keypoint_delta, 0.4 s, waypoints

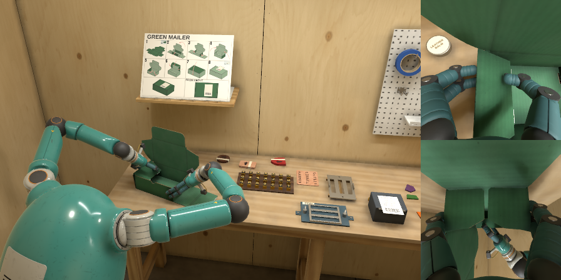R -160 996 1420, -67 61 41, -50 3 -86, 126, tips 0 -85 139, 12 69 147, -12 70 147. L -305 987 1550, 39 76 52, 85 -8 -53, 39, tips 0 28 129, 12 -28 131, -12 -27 131. Base. Camera 1863, -1 47 88, 100 2 0

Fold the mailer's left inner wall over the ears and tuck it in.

R499501501497501495502500502t500515507i500486502m500490502 L486499513520497463536512466t500499500i500501500m500502499 B500500500
